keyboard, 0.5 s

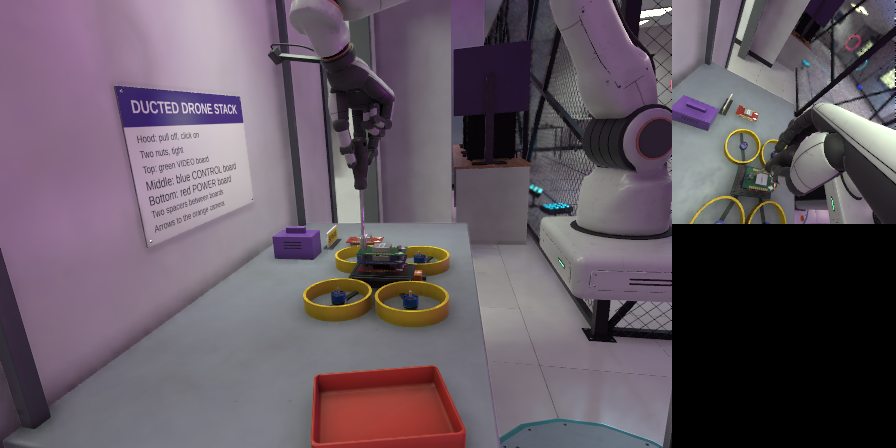R 39 71 838, 1 100 -1, 53 1 85, 25, tips 22 45 176, 33 89 177, 8 92 177, -14 61 80, -31 59 72. Base. Camera 1215, -2 25 97, 100 8 0

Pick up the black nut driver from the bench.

> r7 x15 index 0 1 1
